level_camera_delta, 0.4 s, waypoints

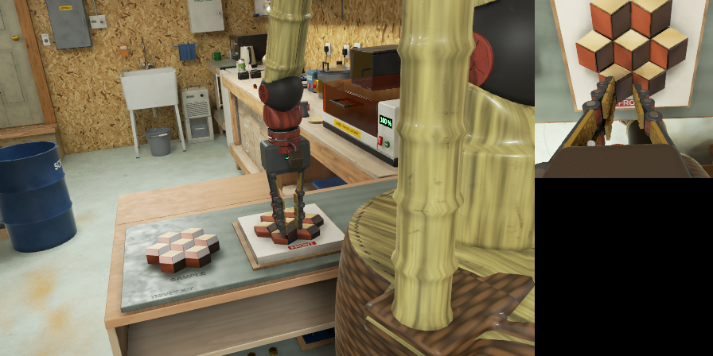R 16 422 849, 0 100 0, 96 0 26, 25. Base. Camera 499, -3 35 94, 100 7 0

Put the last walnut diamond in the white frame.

R499509501500500500492 B500500500
